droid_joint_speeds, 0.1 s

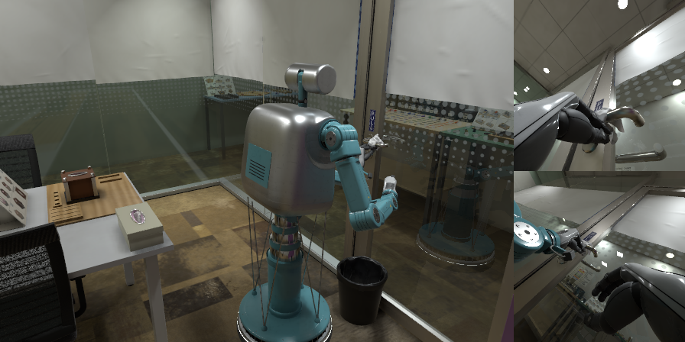R joints 4 31 -23 102 -4 15 30, 507 -143 842, 72 47 -50, 42 28 86, 30, tips 15 24 124, 24 69 126, 7 70 125. L joints 37 -2 -52 58 -119 -81 154, 601 57 975, 97 -3 23, 19 -45 -87, 0, tips 12 -42 125, 21 -48 125, 3 -48 126. Torso joints 273. Base. Camera -865 -1213 1517, 48 81 -34, 86 -52 -2

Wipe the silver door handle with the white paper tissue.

[0.00, 0.00, 0.00, 0.00, 0.00, 0.00, 0.00, 0.68, 0.000, 0.000, 0.000, 0.000, 0.000, 0.000, 0.000, 0.000, 0.000, 0.00, 0.00, 0.00, 0.00, 0.00, 0.00, 0.00, 1.00, 0.000, 0.000, 0.000, 0.000, 0.000, 0.000, 0.000, 0.000, 0.000, 0.000, 0.000, 0.000, 0.00]
